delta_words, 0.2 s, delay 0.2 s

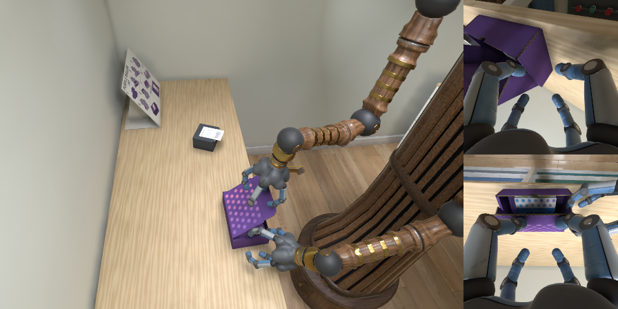R 143 891 630, -23 97 -4, -55 -17 -82, 81, tips 0 -50 179, 51 0 179, 0 51 179, -51 0 179. L 146 1026 497, -67 57 47, 44 82 -36, 83, tips 0 51 179, 50 -4 178, 0 -51 179, -51 0 179. Base. Camera 1107, 3 73 68, 100 -5 0

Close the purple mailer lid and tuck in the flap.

R right 18 down 25 away 3 tipleft 1 open 1t500499500i500500500m500501500r500500500 L left 1 down 2 tipaway 0 open 1t500499500i502507501m500500500r500500500 B500500500
